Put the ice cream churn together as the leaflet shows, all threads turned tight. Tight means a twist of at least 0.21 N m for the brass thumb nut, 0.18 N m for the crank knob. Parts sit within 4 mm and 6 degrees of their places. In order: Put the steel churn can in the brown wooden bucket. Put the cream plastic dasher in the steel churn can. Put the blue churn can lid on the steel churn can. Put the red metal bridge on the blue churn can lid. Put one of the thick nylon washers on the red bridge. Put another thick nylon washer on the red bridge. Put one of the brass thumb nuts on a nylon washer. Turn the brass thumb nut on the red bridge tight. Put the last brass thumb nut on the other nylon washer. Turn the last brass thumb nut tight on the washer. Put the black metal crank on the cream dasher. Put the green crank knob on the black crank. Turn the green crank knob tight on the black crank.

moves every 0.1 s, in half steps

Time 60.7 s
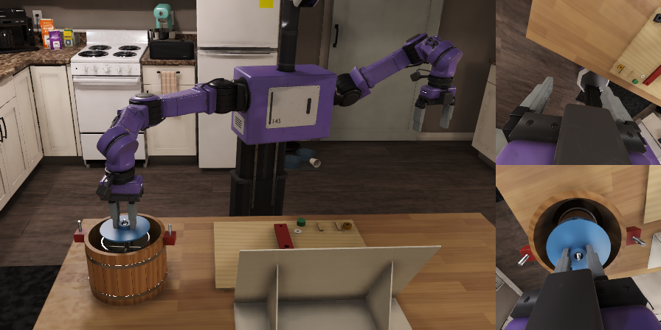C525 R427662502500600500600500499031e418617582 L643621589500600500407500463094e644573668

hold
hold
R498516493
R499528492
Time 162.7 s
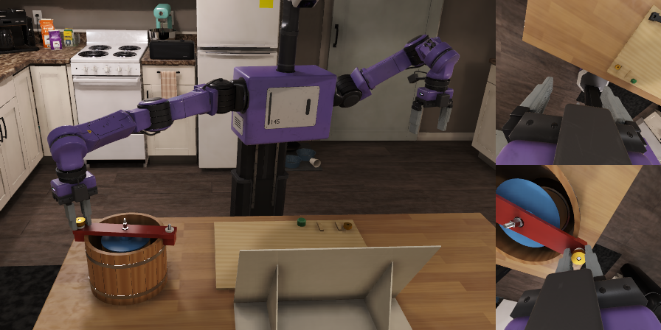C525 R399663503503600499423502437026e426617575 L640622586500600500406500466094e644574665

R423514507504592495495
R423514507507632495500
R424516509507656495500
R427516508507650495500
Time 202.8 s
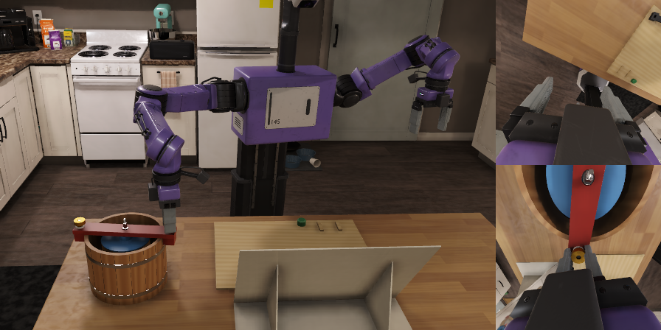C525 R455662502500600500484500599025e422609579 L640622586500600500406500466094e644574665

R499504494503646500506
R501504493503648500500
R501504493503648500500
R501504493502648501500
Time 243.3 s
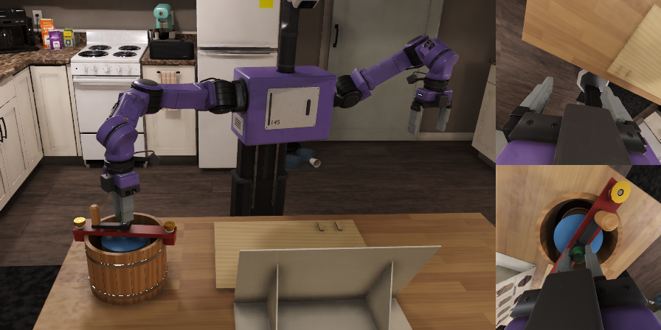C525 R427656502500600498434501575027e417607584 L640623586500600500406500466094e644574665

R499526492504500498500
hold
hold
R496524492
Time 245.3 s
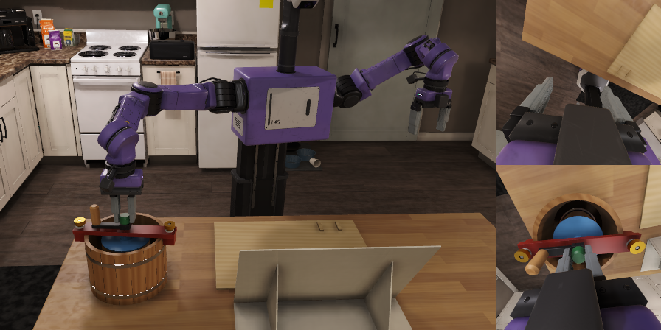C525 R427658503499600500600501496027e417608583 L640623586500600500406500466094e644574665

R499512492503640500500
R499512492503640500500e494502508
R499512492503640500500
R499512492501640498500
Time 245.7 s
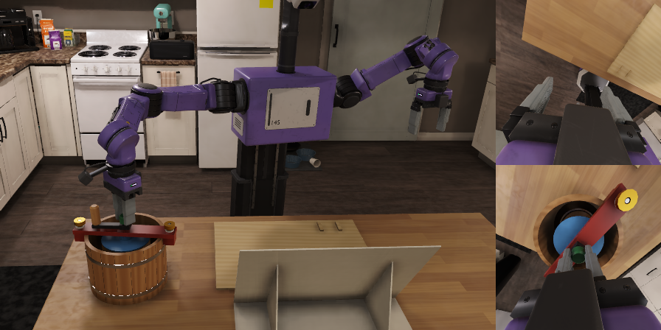C525 R427658503499600500566501425027e418610583 L640623586500600500406500466094e644575665

R499512492501640498500
R499512492501640498500
R499512492503640500500
R499512492501640498500
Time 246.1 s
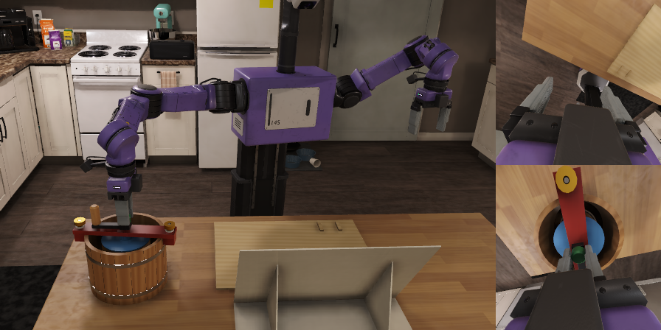C525 R427658502500600500490500400027e418610583 L640623586500600500406500466094e644575665

R499512492501640498500
R499512492501640498500
R498512493501640498500
R498512493501640498500
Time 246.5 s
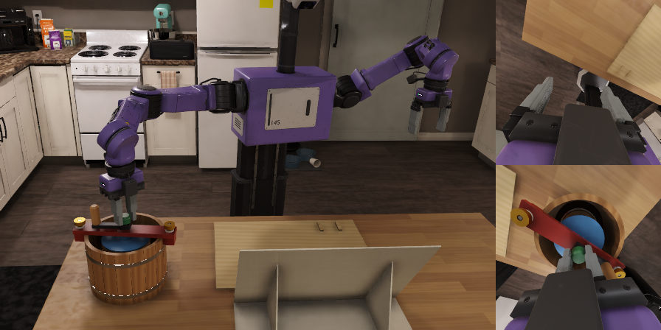C525 R427658502500600500421500439027e417611583 L640623586500600500406500466094e644575665

R498512493501640498500
R498512493502636497500
R498510493502618497500
R498508493502592497500
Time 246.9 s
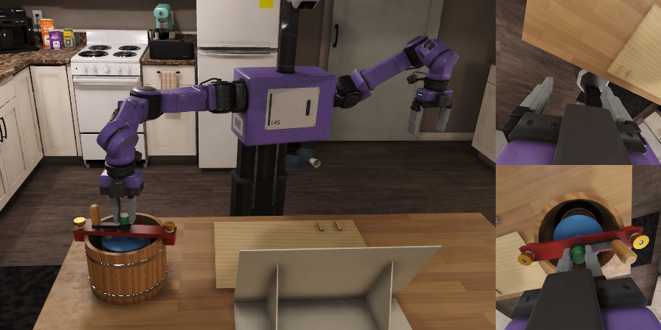C525 R427658502500600499400500509027e417611583 L640623586500600500406500466094e644575665

R498508493502556497500
hold
R499508494
hold
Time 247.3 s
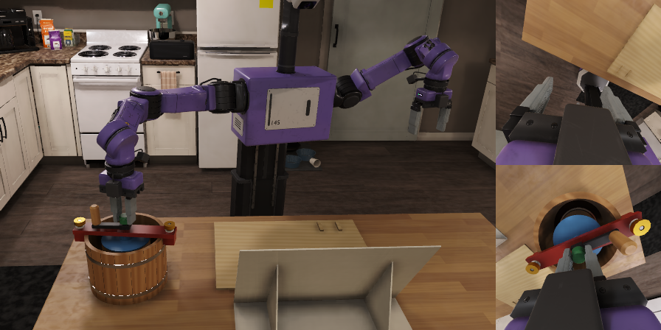C525 R427658502500600499403500526027e417612583 L640623586500600500406500466094e644575665

hold
R499508494502502497510
R499508494501502498508
R498506493501492498500
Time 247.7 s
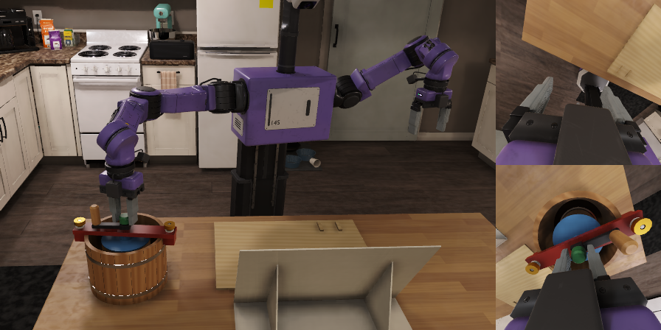C525 R427659503500600500404500527035e417612583 L640623586500600500406500466094e644575665

R499506492501452498500
R499506492501406498500
R502506491501370498500
R499504492501356498500
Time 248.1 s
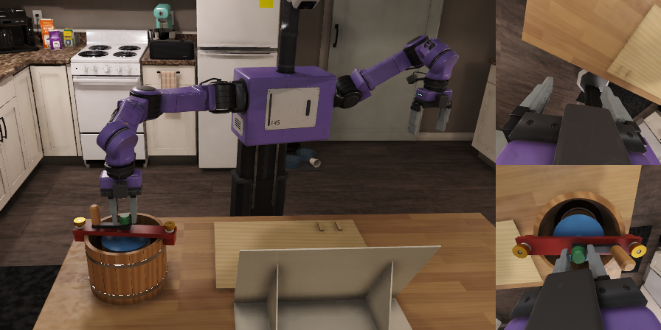C525 R427659503500600500403500474035e417611583 L640623586500600500406500466094e644575665

R501504493501354498500
R499506492501354498500e495492506
R499506492501354498500
R499506492503352500500
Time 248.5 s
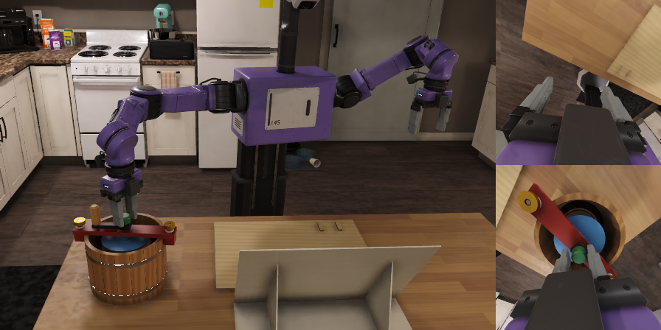C525 R427659503501600500456501410035e417611583 L640623586500600500406500466094e644575665

R497504490501352498500
R499506492501352498500
R499506492501352498500
R499506492501352498500
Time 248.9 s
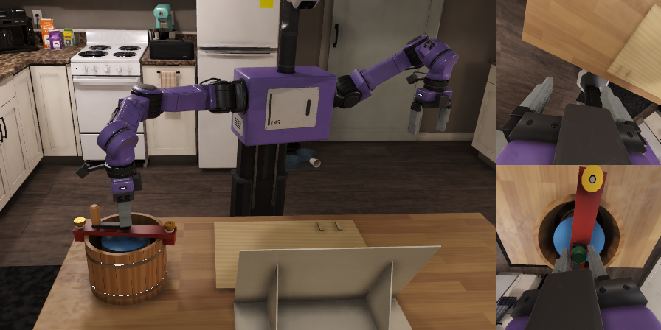C525 R427659503500600501540501408035e418610583 L640623586500600500406500466094e644575665

R499506492501354498500
R497506490501354498500
R499506492501354498500
R499504492501352498500
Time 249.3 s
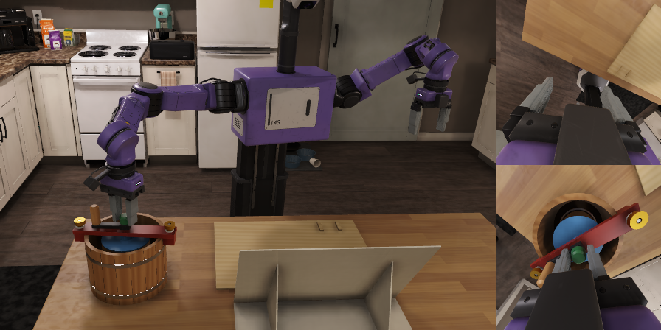C525 R427659503499600501596501471035e418609583 L640623586500600500406500466094e644575665

R499504492501352498500
R497506490501352498500
R497506490502354497500
R500506490502354497500
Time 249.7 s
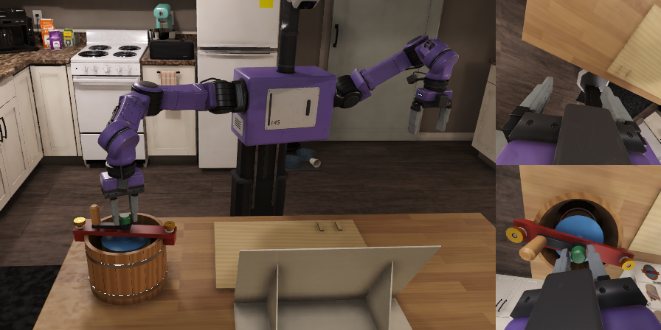C525 R427658502499600500584501554035e418608583 L640623586500600500406500466094e644575665

R499506492502354497500e493492509
R499506492501352498500
R499506492501352498500
R497504490500354497500
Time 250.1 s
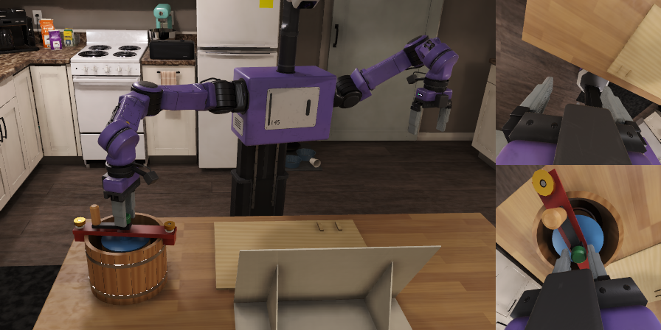C525 R427658502499600500514501599035e418608583 L640623586500600500406500466094e644574665

R499504492502354497500
R499506492502358497500
R500506490501378498500
R500506490501406498489
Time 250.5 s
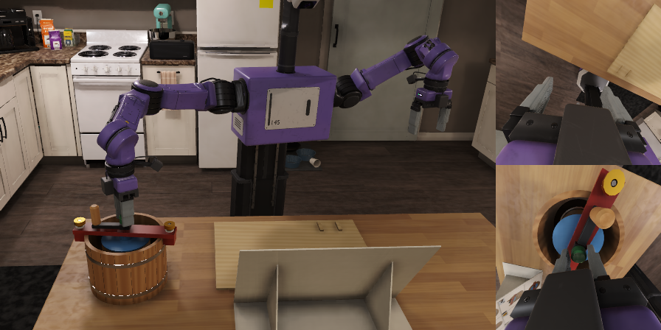C525 R427658502500600499440500580035e418607583 L640623586500600500406500466094e644574665

R499506492501444498500
R499506492
R499506492501492498494
R499506492503502500500
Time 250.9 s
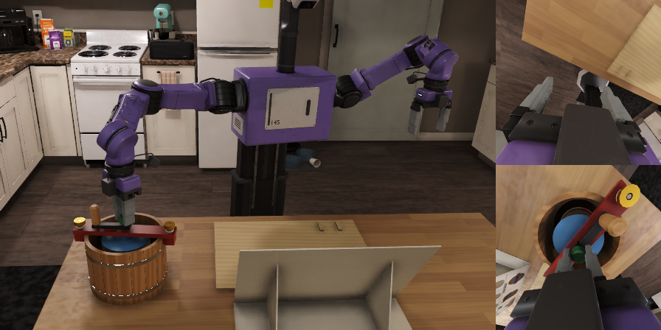C525 R427658502500600499427501568027e418607583 L640623586500600500406500466094e644574665

R499508492503522500500
R499510492503548500500
R499510492503584500500
R499510492503612500500
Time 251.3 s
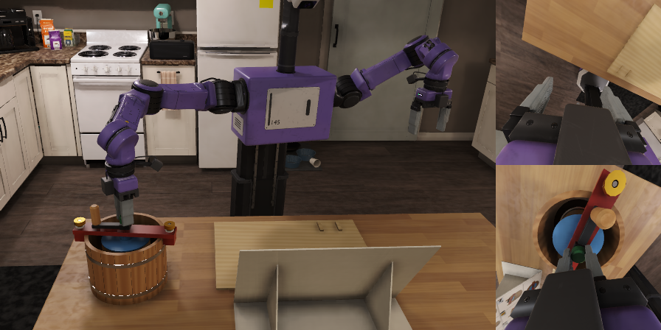C525 R427658502500600499452500588027e418607583 L640623586500600500406500466094e644574665

R499512492503632500500
R499512492503640500500
R499512492503642500500
R499512492501642498500
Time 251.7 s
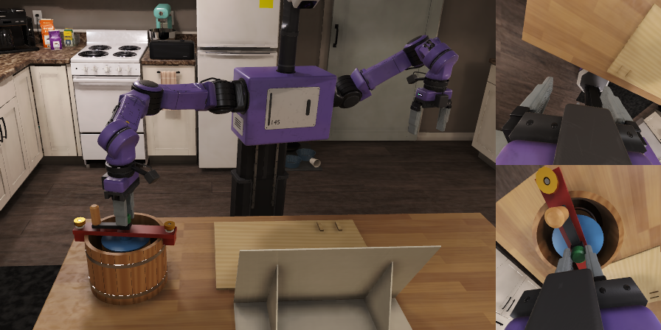C525 R427658502499600500530501595027e418607583 L640623586500600500406500466094e644574665

R499512492501642498500
R499512492501642498500
R499512492503644500500
R499512492503644500500e494500508
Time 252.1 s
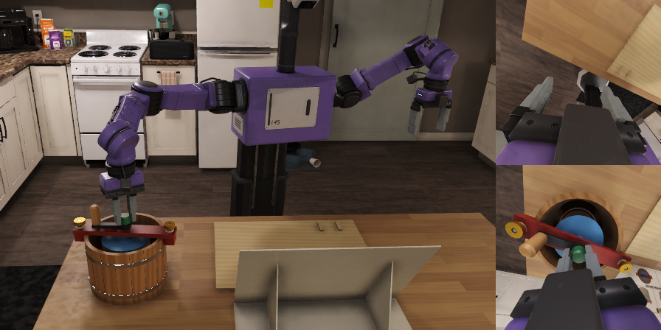C525 R427658502499600500591501542027e418608583 L640623586500600500406500466094e644574665

R499512492503644500500
R499512492501642498500
R499512492501642498500
R499512492501642498500
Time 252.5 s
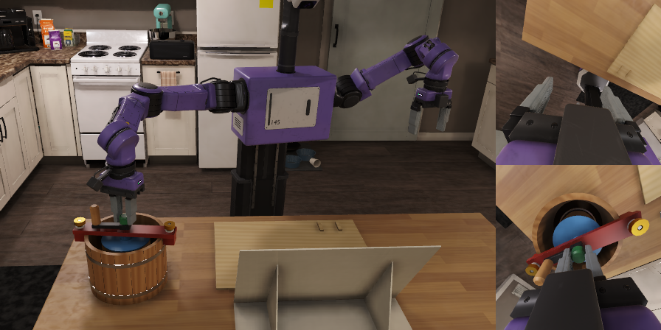C525 R427658503499600500592501462027e418609583 L640623586500600500406500466094e644574665

R499512492503642500500
R499512492503642500500
R499512492501642498500
R499512492501642498500
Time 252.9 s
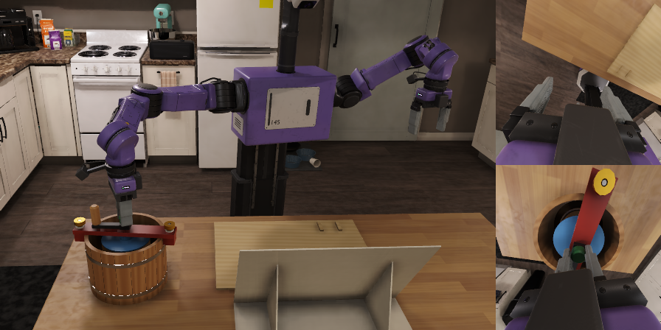C525 R427658503500600500534500406027e418610583 L640623586500600500406500466094e644574665

R499512492501642498500
R499510492503642500500
R499510492503644500500
R499510492501644498500
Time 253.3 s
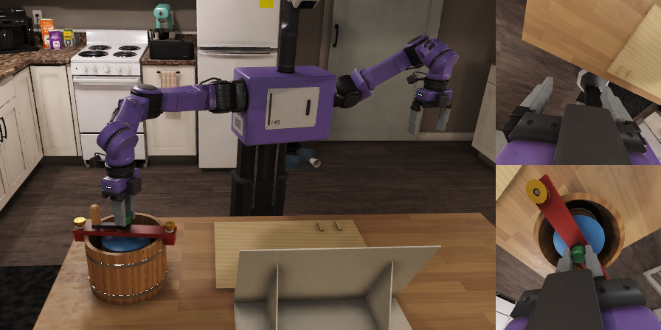C525 R427659503500600500453500412027e418610583 L640623586500600500406500466094e644574665

R499510492501642498500
R499510492501642498500
R499510492503642500500
R499510492503638500500
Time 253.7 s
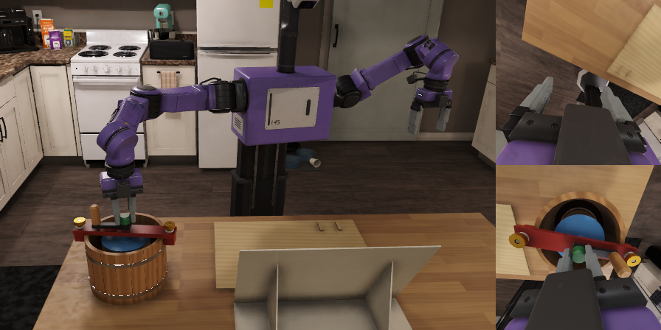C525 R427659503500600500403500475027e417611583 L640623586500600500406500466094e644574665

R499510492501618498500
R499508492501592498500
R499508492501556498500
hold
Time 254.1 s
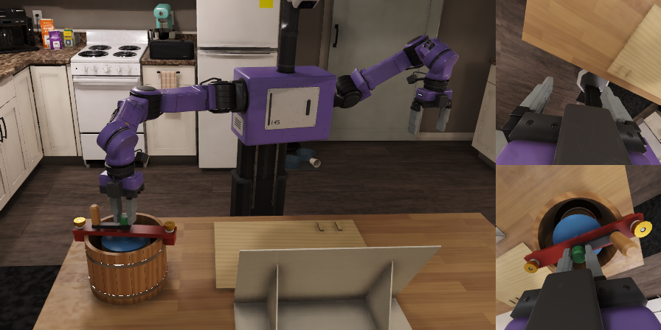C525 R427659503500600500403500525027e417611583 L640623586500600500406500466094e644574665

hold
hold
hold
R499508492501500498510
R499508492501500498508
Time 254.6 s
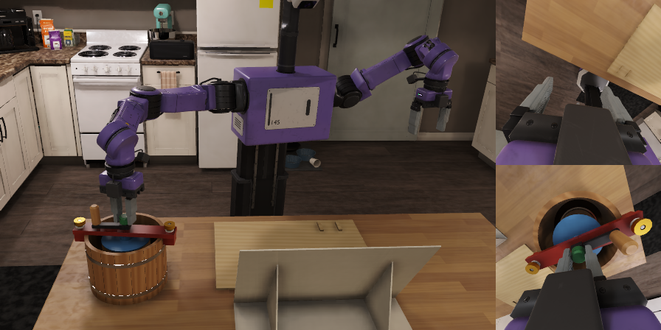C525 R427659503500600500404500526033e417611583 L640623586500600500406500466094e644574665

hold
hold
R499504492501474498500e493500509
R501504493501428498500
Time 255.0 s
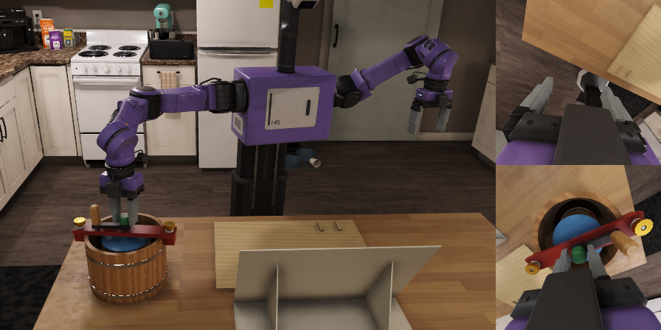C525 R427659502501600500403501524035e417612583 L640623586500600500406500466094e644574665

R499506492501386498500
R499506492501362498500
R499506492501356498500
R499506492501354498500
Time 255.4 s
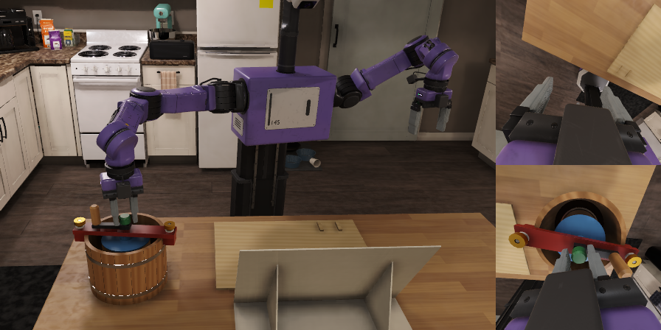C525 R427659503501600500411501454035e417612583 L640623586500600500406500466094e644574665

R499504492501352498500
R499506492501352498500
R499504492501352498500
R499506492501354498500
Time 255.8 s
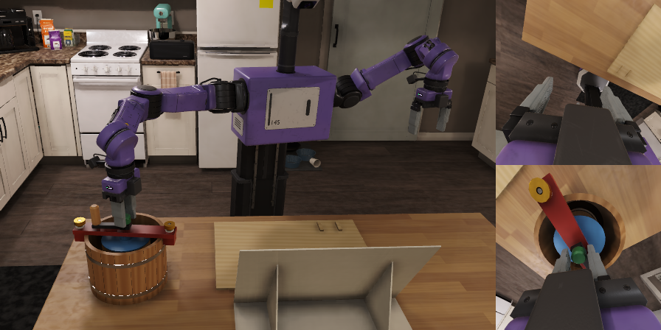C525 R427659503500600501477501403035e418611583 L640623586500600500406500466094e644574665

R499504492501354498500
R499506492501354498500
R499506492501352498500
R497506490500352497500
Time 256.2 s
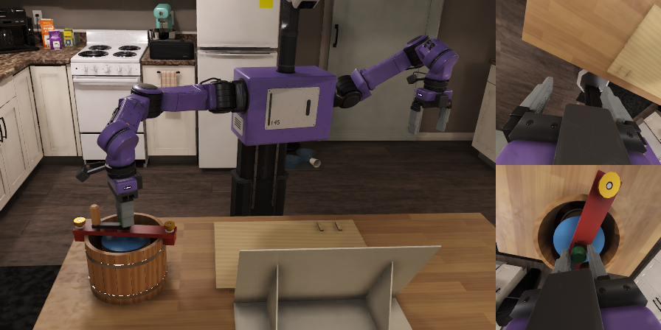C525 R427659503500600501558501419035e418609583 L640623586500600500406500466094e644574665

R497506490501352498500
R497506490501354498500
R499506492501354498500
R499506492501354498500
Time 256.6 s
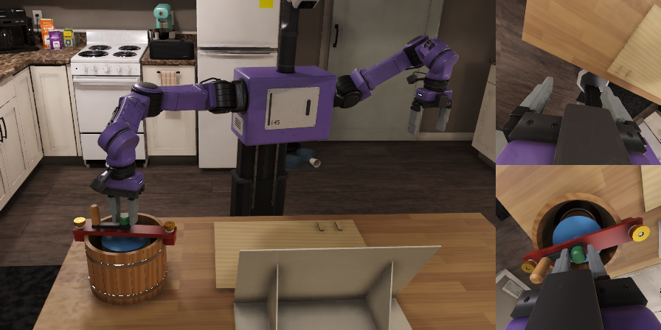C525 R427659502499600501600501492035e418608583 L640623586500600500406500466094e644574665

R499504492502352497500
R499506492501352498500e491490511
R499504492501352498500
R497506490501354498500
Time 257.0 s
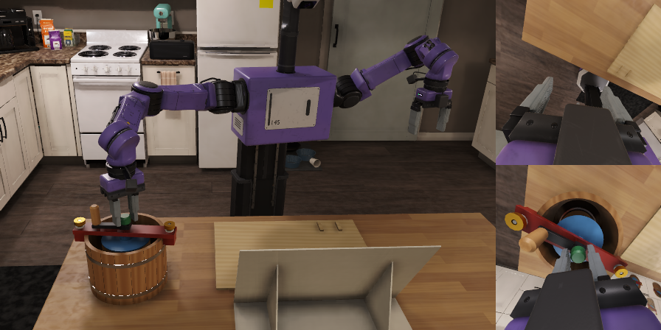C525 R427659503499600500571501570035e418608583 L640623586500600500406500466094e644574665

R500504490502354497500
R500506490502354497500
R499506492502352497500
R499506492501352498500
